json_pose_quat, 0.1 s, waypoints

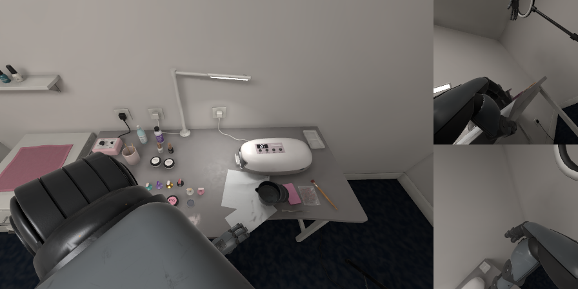R 592 -320 1332, 33 78 -53, 93 -36 5, 96, tips 17 -13 122, 29 106 124, 6 107 125, -18 107 121. L 336 119 740, 77 -19 -60, -59 14 -80, 38, tips 17 -20 123, 26 -74 125, 6 -75 125, -15 -74 121. Camera 107 53 1603, 47 45 -76, 69 -73 0
{"right": {"position": [0.592, -0.320, 1.332], "rotation": [0.257, -0.715, -0.502, -0.412], "gripper": 0.096, "thumb": [0.017, -0.013, 0.122], "index": [0.029, 0.106, 0.124], "middle": [0.006, 0.107, 0.125], "ring": [-0.018, 0.107, 0.121]}, "left": {"position": [0.336, 0.119, 0.740], "rotation": [0.274, -0.556, 0.702, -0.350], "gripper": 0.038, "thumb": [0.017, -0.020, 0.123], "index": [0.026, -0.074, 0.125], "middle": [0.006, -0.075, 0.125], "ring": [-0.015, -0.074, 0.121]}}

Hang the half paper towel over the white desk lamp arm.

{"left": {"position": [0.343, 0.121, 0.745], "rotation": [0.274, -0.556, 0.703, -0.349], "thumb": [0.017, -0.020, 0.124], "ring": [-0.015, -0.075, 0.121]}}
